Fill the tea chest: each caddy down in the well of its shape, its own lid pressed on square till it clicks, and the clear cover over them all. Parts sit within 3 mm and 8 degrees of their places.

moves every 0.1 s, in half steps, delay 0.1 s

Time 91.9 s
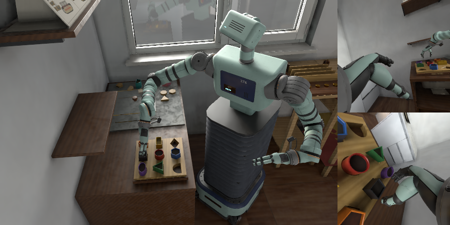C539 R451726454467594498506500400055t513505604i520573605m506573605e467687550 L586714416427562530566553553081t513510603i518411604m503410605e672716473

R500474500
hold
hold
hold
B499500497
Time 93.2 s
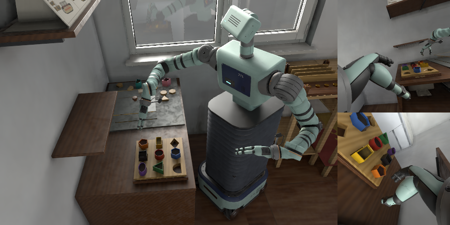C539 R448722499468595506483500401055t513505604i520573605m506573605e484684590 L571714432436562546577553536081t513510603i518411604m503410605e667716469

B472492431
B474492437
B477493445
B482494456
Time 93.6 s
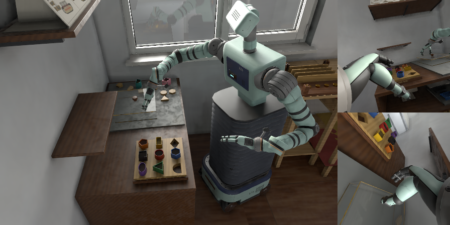C539 R454722541470595512463500407055t513505604i520573605m506573605e508684622 L560714450447562558583553520081t513510603i518411604m503410605e662716466

B487496468
B493498482
hold
hold
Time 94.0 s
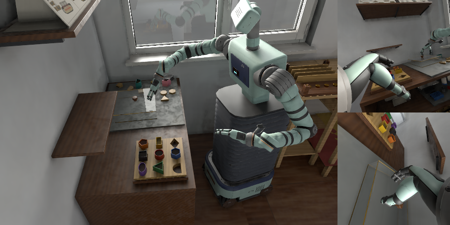C539 R460722561471595515454500411055t513505604i520573605m506573605e522684636 L557714459453562563584553511081t513510603i518411604m503410605e659716464

hold
hold
hold
hold
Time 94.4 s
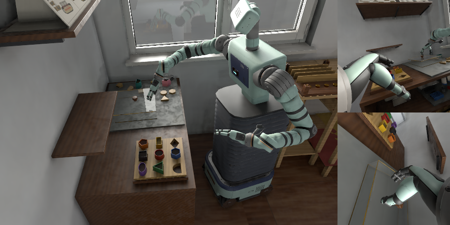C539 R460722561471595516454501411055t513505604i520573605m506573605e522684636 L556714459453562563584553511081t513510603i518411604m503410605e659716464

hold
hold
R493492518498510498500
R486486539498520496500
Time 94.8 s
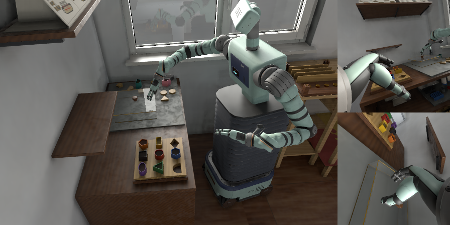C539 R460722561471595516454501411055t513505604i520573605m506573605e522684636 L556714459453562563584553511081t513510603i518411604m503410605e659716464

R476486563496530494500
R465490582492540494500
R458492600491550491500
R453496609491556491500
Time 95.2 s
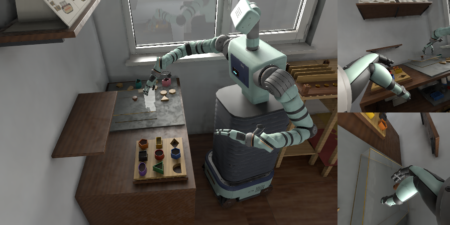C539 R454720574479596518435500424055t513505604i520573605m506573605e524680641 L556714459453562563584553511081t513510603i518411604m503410605e659716464

R451500615490558493500
R451502617488560493500
R453508617486560495500
R453512617486558497500
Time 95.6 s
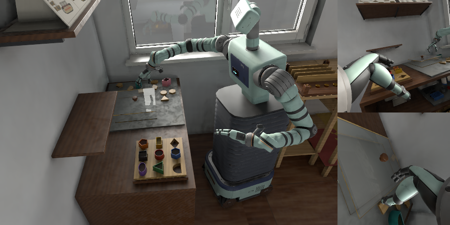C539 R443721599494599515409500459055t513505604i520573605m506573605e527677645 L556714459453562563584553511081t513510603i518411604m503410605e659716464

R453516615488558499500
R455520611488558501500
R462524596490550501500
R469528576492540502500
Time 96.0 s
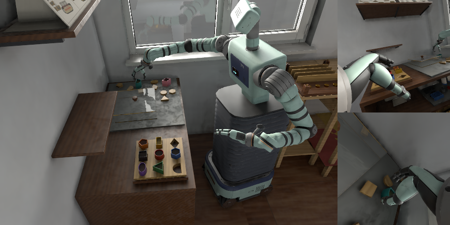C539 R432725624501600504400500503055t513505604i520573605m506573605e526677644 L556714459453562563584553511081t513510603i518411604m503410605e659716464

R481530547498524502500
R493530522500510502500
R500518506502504502500
R502502500502502502500
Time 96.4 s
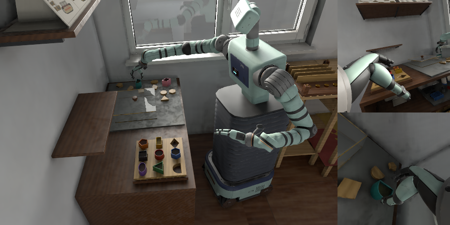C539 R427732636501600499403501523055t513505604i520573605m506573605e523680639 L556714459453562563584553511081t513510603i518411604m503410605e659716464

hold
hold
R502504498500494500500
R502512498500490500500
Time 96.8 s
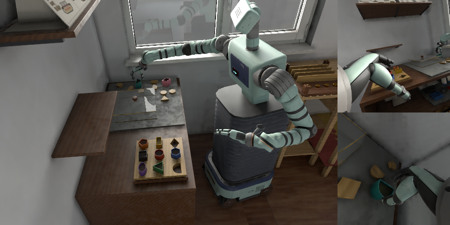C539 R427733636500600500403500524055t513505604i520573605m506573605e523680639 L556714459453562563584553511081t513510603i518411604m503410605e659716464

R502518498500490502500
R504520498500490502500
R504518498
R502516500t500503500i500497500m500497500
